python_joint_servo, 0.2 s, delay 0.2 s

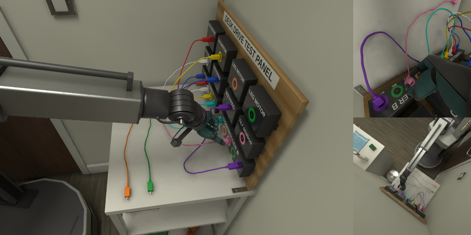R joints -15 77 245 21 -42 -133, 854 245 103, 82 -11 -56, -27 78 -56, 8, tips 17 29 121, 16 69 123, 6 35 84, -8 31 76, -18 32 68. Torso joints 710. Base. Camera 759 -191 644, -7 69 -72, 99 13 2
arm.servo_j([-0.270, 1.340, 0.245, 0.358, -0.739, -2.325])
arm.gripper.move(0.008)
arm.move_thumb(0.017, 0.029, 0.121)
arm.move_index(0.016, 0.069, 0.123)
arm.move_middle(0.006, 0.035, 0.084)
arm.move_ring(-0.008, 0.031, 0.076)
arm.move_little(-0.018, 0.032, 0.068)
torso.move(0.710)
base.move(0.000, 0.000, 0.000)

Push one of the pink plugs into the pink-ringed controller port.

arm.servo_j([-0.285, 1.333, 0.229, 0.335, -0.702, -2.294])
arm.gripper.move(0.000)
arm.move_thumb(0.016, 0.035, 0.119)
arm.move_index(0.016, 0.062, 0.122)
arm.move_middle(0.006, 0.035, 0.083)
arm.move_ring(-0.009, 0.030, 0.074)
arm.move_little(-0.017, 0.032, 0.067)
